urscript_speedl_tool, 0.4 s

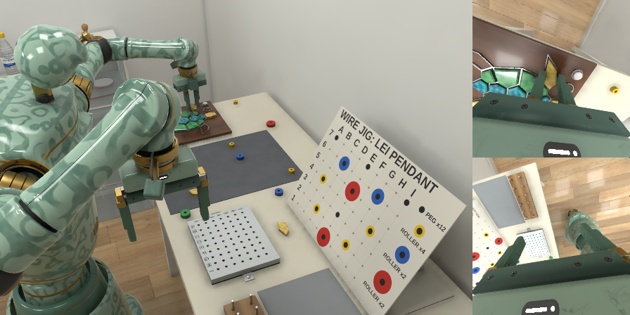R -137 498 556, 0 100 1, -94 1 -34, 110. L -202 776 1501, 2 100 0, 89 -2 45, 23. Base. Camera 812, -3 56 83, 100 5 0

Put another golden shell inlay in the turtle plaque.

speedl(in_tool([0.000, 0.000, 0.000, 0.00, 0.00, 0.00]), a=5) # right
rq_move(0) # right
speedl(in_tool([0.000, -0.001, 0.014, 0.00, 0.00, 0.00]), a=5) # left
rq_move(221) # left
set_base([0.000, 0.000, 0.000])
